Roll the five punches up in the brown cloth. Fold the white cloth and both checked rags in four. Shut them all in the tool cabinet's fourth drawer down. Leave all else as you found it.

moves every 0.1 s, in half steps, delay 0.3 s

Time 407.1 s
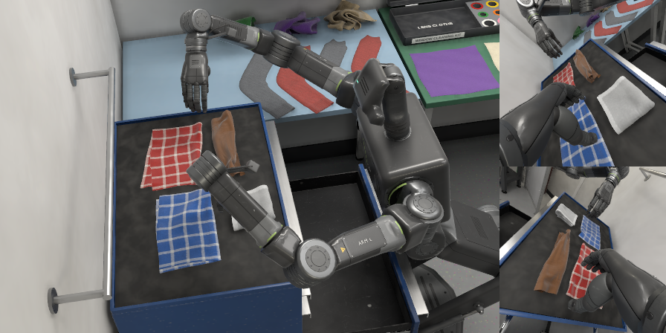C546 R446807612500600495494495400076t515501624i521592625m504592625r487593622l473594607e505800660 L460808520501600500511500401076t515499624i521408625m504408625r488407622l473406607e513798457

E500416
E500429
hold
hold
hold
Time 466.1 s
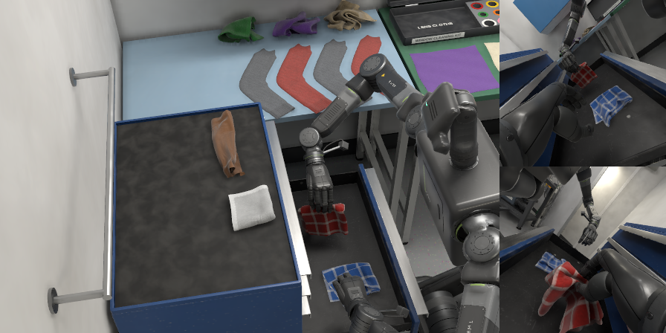C546 R535894577506588454512453412002t516536624i521553626m504553625r488548622l473549609e581828659 L546896498495592538512538408042t515482624i521425625m504425625r488424622l472422609e589838397

L499538544514500502500e499558532
L497538542512500504500
L499542538510500502500
L499546532508500502500
L500544520
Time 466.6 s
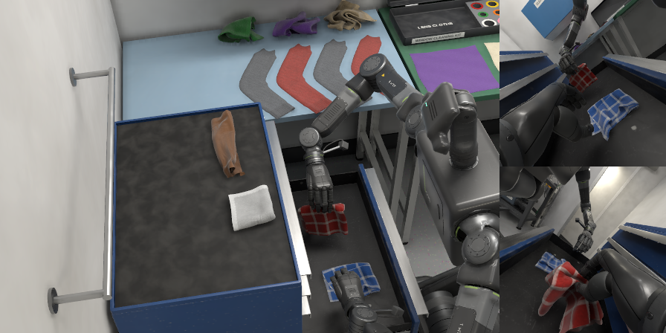C546 R535894577506588454512453412002t516536624i521553626m504553625r488548622l473549609e581828659 L545906511494587549511549414042t515482624i521425625m504425625r488424622l472422609e586850404

L500540512
L500532506
L500524504
L500512500
hold
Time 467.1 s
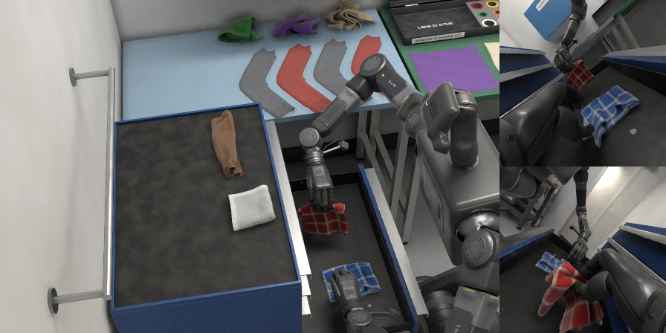C546 R535894577506588454512453412002t516536624i521553626m504553625r488548622l473549609e581828659 L545917518493584553511554416042t515482624i521425625m504425625r488424622l472422609e587862411

hold
hold
L502500498
L502502498502500500500
L502504498
L502504500
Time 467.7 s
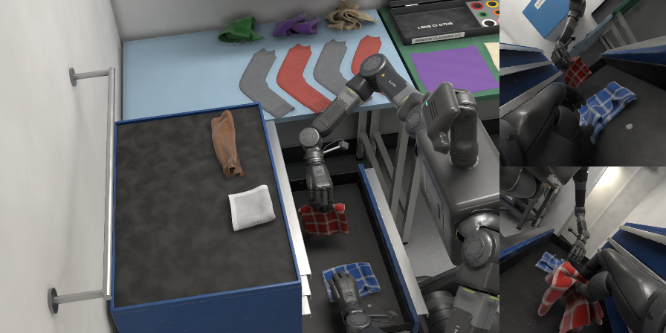C546 R535894577506588454512453412002t516536624i521553626m504553625r488548622l473549609e581828659 L544920518493584553511554416042t515482624i521425625m504425625r488424622l472422609e588865413

L500504500
L500504500
hold
L502502498
L502504498
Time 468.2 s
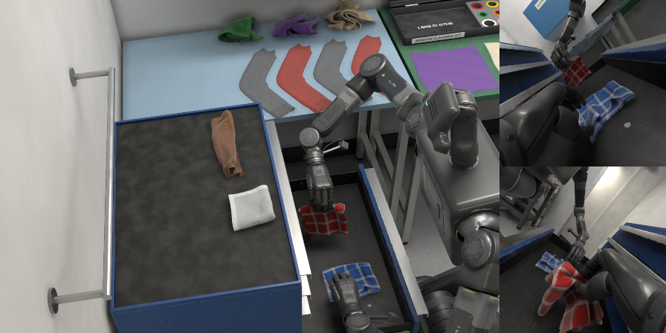C546 R535894577506588454512453412002t516536624i521553626m504553625r488548622l473549609e581828659 L545922518493584554511554417042t515482624i521425625m504425625r488424622l472422609e589866414

L502506498
L500504500
L500504500
L500504498
L502504498
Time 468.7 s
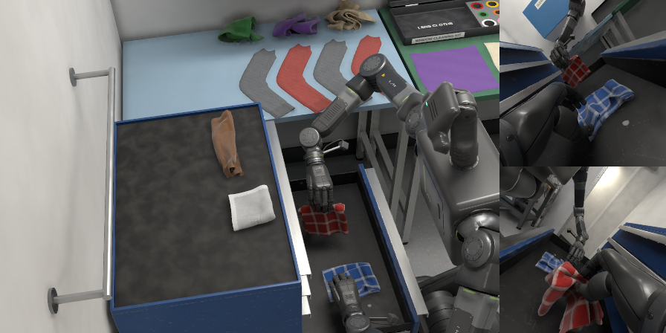C546 R535894577506588454512453412002t516536624i521553626m504553625r488548622l473549609e581828659 L545923518493584554511554417042t515482624i521425625m504425625r488424622l472422609e590867414

L502498500
hold
Lt500502500
L500498498
hold
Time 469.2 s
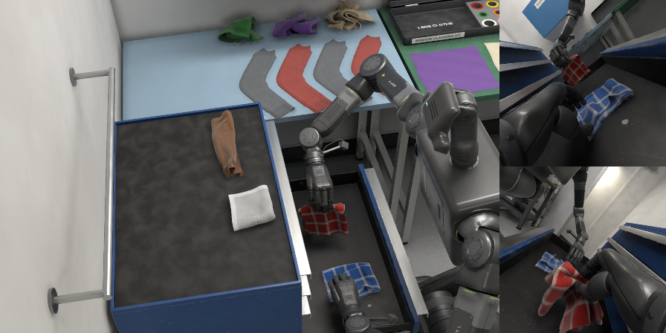C546 R535894577506588454512453412002t516536624i521553626m504553625r488548622l473549609e581828659 L545923519493584554511554417041t515481624i521425625m504425625r488424622l472422609e590867415

hold
L496500498t500501500
L492500498
L490498500
L488498500t500502501
L488498500
L488498498
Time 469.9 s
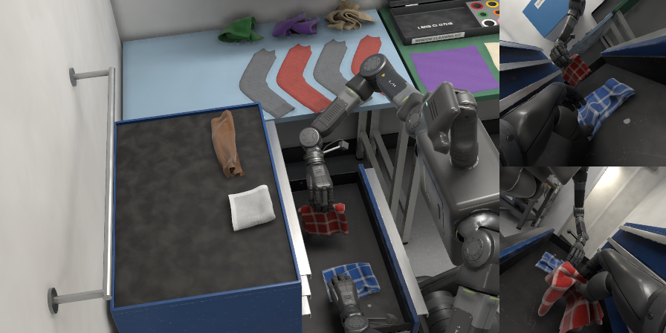C546 R535894577506588454512453412002t516536624i521553626m504553625r488548622l473549609e581828659 L544923518493584554511554417042t515481624i521425625m504425625r488424622l472422609e589867415

L488498498
L488500500
L488500500
L490500500
L490498498t499502499
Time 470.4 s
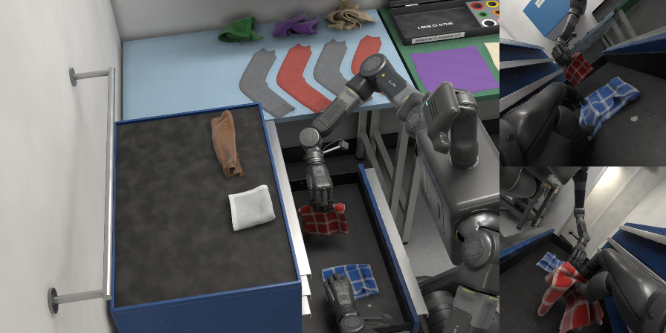C546 R535894577506588454512453412002t516536624i521553626m504553625r488548622l473549609e581828659 L541923518493584554511554417042t515482625i521425625m504425625r488424622l472422609e588867416

L490498500
L488498500
L488498500
L488498500
L490500498t499500500
